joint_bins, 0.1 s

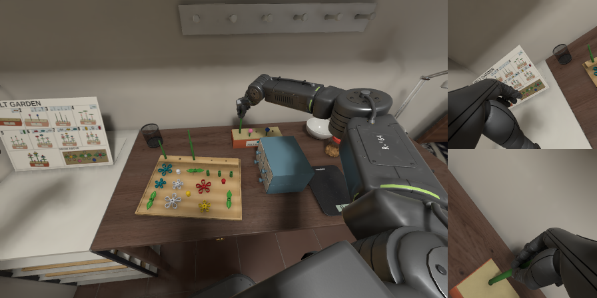R joints 94 46 -105 67 80 -45 29, 685 -327 166, 1 0 -100, 100 -1 1, 0, tips 13 34 104, 20 43 105, 4 49 105, -8 34 49, -17 32 45. L joints 155 77 -132 119 88 -74 40, 459 336 353, 0 0 -100, -100 0 0, 81, tips 13 10 103, 18 -89 104, 3 -90 105, -11 -90 102, -24 -88 86. Torso joints 672. Base. Head -21 46. Camera 129 -28 593, 65 -25 -72, -35 -93 0

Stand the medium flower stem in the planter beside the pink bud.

127 128 128 128 128 129 128 0 128 128 128 128 128 128 128 128 128 128 128 128 128 128 128 128 128 128 128 128 128 128 255 128 128 128 128 128 128 128 128 128 128 128 128 128 128 128 128 128 128 128 128 128
